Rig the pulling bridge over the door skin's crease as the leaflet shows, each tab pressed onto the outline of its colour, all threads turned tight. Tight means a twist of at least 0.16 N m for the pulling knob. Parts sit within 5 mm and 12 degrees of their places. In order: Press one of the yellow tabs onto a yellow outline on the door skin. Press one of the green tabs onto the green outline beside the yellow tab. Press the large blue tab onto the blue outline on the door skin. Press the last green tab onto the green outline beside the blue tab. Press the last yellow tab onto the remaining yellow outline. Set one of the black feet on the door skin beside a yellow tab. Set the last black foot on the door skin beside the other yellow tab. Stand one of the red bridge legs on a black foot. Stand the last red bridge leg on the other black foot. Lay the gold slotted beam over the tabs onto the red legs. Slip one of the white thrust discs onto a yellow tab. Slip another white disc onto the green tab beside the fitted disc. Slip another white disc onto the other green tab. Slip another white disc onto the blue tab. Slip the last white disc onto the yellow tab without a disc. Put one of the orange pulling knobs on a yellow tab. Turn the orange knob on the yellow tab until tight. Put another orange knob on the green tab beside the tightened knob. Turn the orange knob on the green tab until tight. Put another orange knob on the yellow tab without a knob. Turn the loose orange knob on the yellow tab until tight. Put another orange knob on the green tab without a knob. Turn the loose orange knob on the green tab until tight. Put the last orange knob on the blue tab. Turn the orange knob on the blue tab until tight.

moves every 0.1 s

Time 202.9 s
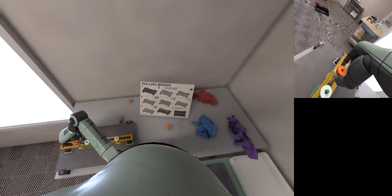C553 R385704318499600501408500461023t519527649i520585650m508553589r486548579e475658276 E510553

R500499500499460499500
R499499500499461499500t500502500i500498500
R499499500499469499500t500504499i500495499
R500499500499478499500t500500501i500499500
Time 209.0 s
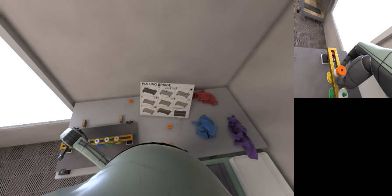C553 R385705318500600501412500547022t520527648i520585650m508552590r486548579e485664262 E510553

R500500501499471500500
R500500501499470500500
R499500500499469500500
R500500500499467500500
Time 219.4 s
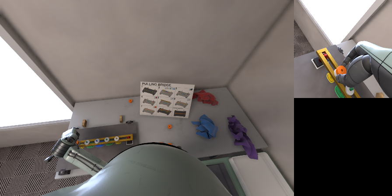C553 R385705318499600500451499587014t519534649i520579650m508554576r486551567e483664259 E510553

R501500499500532499500
R500500499500534499500
R500500499500536499500
R501500499500537499500
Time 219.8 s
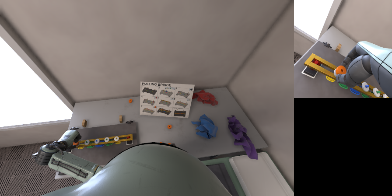C553 R385705318499600500503500600014t520534649i520579650m508554576r486551567e472661260 E510553

R500500499500539499500
R500500499499540499500
R500500499499538500500t502513496i502486496
R500500499499531500500t501504499i501496499
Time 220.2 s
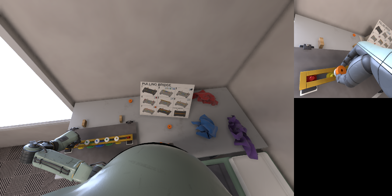C553 R385705318499600501558500582014t520533648i520579650m508554576r486551567e456653264 E510553

R500500499499522499500t500499500i500501500
R500500499499511499500
Rt500499500
R500499499500501500500t500499500i499500500
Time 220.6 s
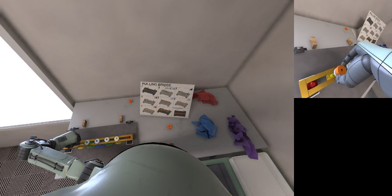C553 R385705318500600500570500572017t520532649i520581650m508555576r486551567e449649266 E510553

Rt500496500i499502500
R500500500t500495500i499505499m500499504r500499504
Rm500499507r500499506
Rt500498500m500500507r500499508
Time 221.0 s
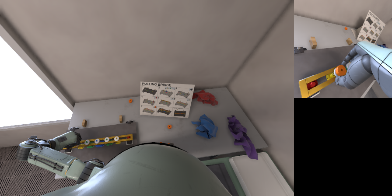C553 R385705318500600500570500572024t519527649i520586650m508553581r486550572e449648266 E510553

R500500500500499500500i500500501m500500507r500499507
R500500500500490500500i500499500m500500503r500499506
R500499500500479500500m500500503r500499504
R501500500500470500500m499500503
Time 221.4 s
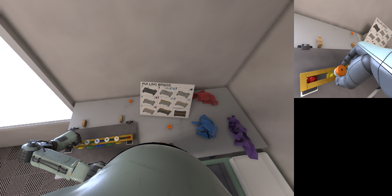C553 R385705318500600500552500585024t519527649i520585650m508553586r487549579e454652264 E510553

R501500501500463500500
R501500500500460501500
R501500500500461501500m500499502
R501500501501462501500
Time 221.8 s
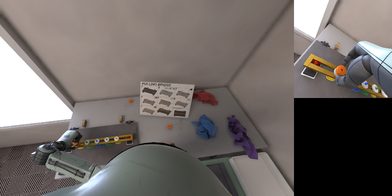C553 R385705318501600500495500600023t519527649i520586650m508553589r487549579e469660260 E510553

R500500501501463501500
R500501500500466501500
R501500500500469501500
R501500501500469501500
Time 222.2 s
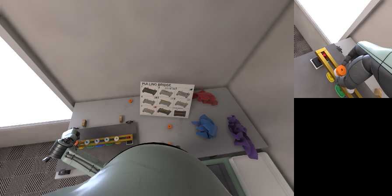C553 R385705318501600500446500584023t519527649i520586650m508552589r487549579e481664259 E510553

R500500501500469501500
R500500500500470501500
R500500500499471501500
R500500501499471501500
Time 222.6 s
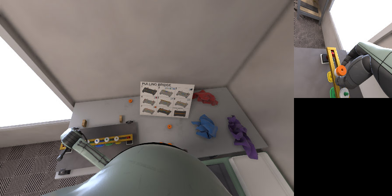C553 R385705318500600501414500551023t519527649i520586650m508552589r487549579e485665261 E510553

R499500501499470501500
R499500501499469500500
R500500501500469500500
R500500501500469500500
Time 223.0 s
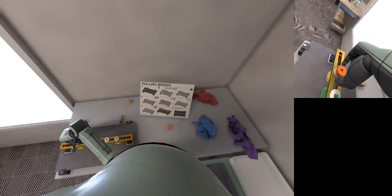C553 R385705318500600501400500505023t519527649i520586650m508552589r487549579e482663267 E510553

R500500500499467500500
R500499500499465500500
R500499501499466500500t500502500
R500500500499471499500
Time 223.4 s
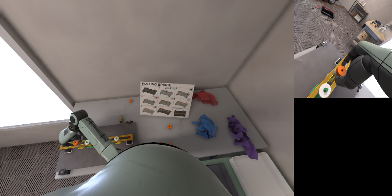C553 R385705318499600501411500455022t519528649i520586650m508552589r487549579e475658277 E510553

R500500500499478499500t501506499i501495499m500500499r500500499
R500499500499488499500t500501500i500499500m500501500r500500501
Rt500503500i500497500
Rt500503501i500498501m500500501
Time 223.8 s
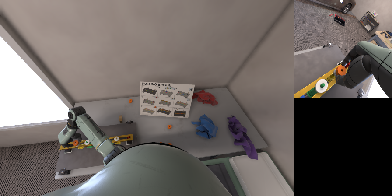C553 R385705318500600501419500441018t520531649i520584650m508553589r487549580e470655282 E510553

hold
Rt500499500i500496500
Ri500498500
Rt501510497i501491498m500500498r500500498
Rt501520495i502483495m500500496r500500496
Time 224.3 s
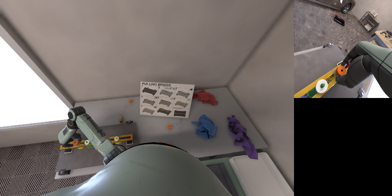C553 R385705318500600500419500442016t520531649i520581650m508552589r487549580e470655282 E510553

Rt501518496i502485496
R500500500500502500500i502485496m500500496r500500496
R500500500500511500500t502517496m500500496r500500497
R500500500500521500500i502484496m500500496r500500497
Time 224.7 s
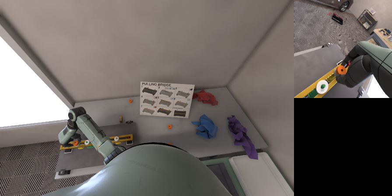C553 R385705318500600500415500448014t519533648i520580650m508552584r487549575e471656280 E510553

R500500500500529501500t502519495i503483495m500500496r500501497
R500500499500534501500t502521494i503481494m500500496r500501497
R500500499500535500500t502523493i503479493m500500496r500501497
R500501500501533500500m500500497r500501497
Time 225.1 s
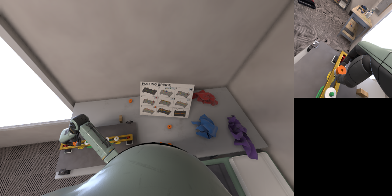C553 R385705318500600499400500494013t519534648i520580650m508552579r486550571e480662270 E510553

R500500500501532500500m500501497r500501497
R500500500501531500500
R500500500501530501500
R500500500501530500500
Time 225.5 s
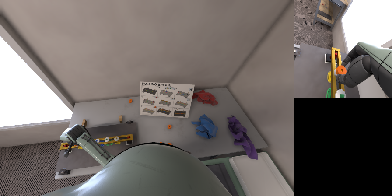C553 R385705318500600500409500541014t519534648i520580649m508553576r486551568e485664263 E510553

R500500500500530500500
R500500500500529500500
R500500500501529500500
R500500500501530500500
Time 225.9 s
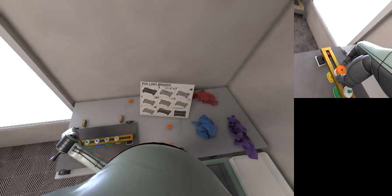C553 R385705318499600500437500577014t519534648i520580649m508553576r486551568e484665259 E510553

R500500500500531500500
R500500500500531499500
R500500500500529499500
R500500500500526500500
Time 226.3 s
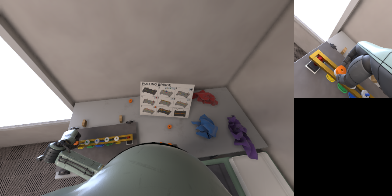C553 R385706318499600500479500598014t519534648i520580649m508553576r486551568e476662259 E510553

R501500500500525500500
R501500499500525499500
R501500500500525499500
R501500500500525499500t506523494i503479494m500501500r500501499
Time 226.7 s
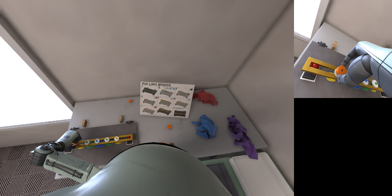C553 R385706318499600501517500599014t515534648i520580649m508553576r486551568e466659261 E510553

R501500499500525499500t508523494
R500500499499523500500
R500500500499514500500
Rt511522494
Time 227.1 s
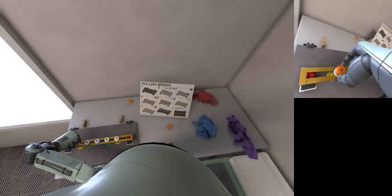C553 R385706318499600500547500588013t514535648i521579649m508554576r486552567e458654263 E510553

hold
hold
R500500500500509500500
R500500499500517500500
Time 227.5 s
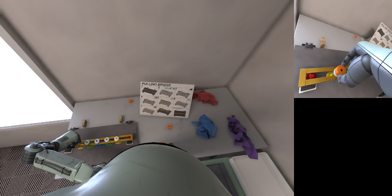C553 R385706318499600500551500586013t515534648i521579649m508554576r486552567e455653264 E510553

R500500499500519500500t512523493
R500500499500518500500
R500500499499512499500
hold
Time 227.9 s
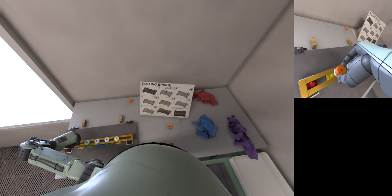C553 R385706318500600500570500572013t515535648i521579650m508554576r486552567e449649266 E510553

Rt513522493i502481494
R501500499500501500500
Rt510517495i501485496
Rt503506499i500495499
Rt499500500i500501500
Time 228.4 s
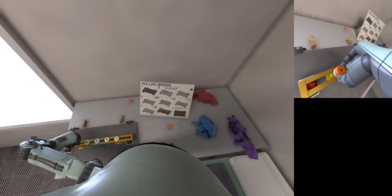C553 R386706317500600500570500571014t515534648i521580650m508554576r486552567e449648266 E510553

Rt500499500
hold
Rt500499500i500500499
Rt501497500i500502500
Rt501495500i500504500
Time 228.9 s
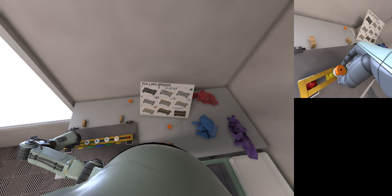C553 R386706317500600500571500571017t515532648i521583649m508554576r486552567e449648266 E510553

Rt500496500
Rt501496500i499502500m500499504r500499504
Rt502498500m500500507r500497507
Rt503498500m500500507r500497508
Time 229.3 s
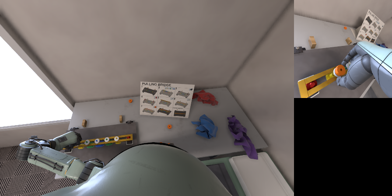C553 R386706317500600500571500571023t515528648i520586650m508554578r487551569e449648266 E510553

R500499500t503499500m500500507r500498508
Rm500500503
R500498500500499500500m500500503r500500504
R500495500500495500500m500500502
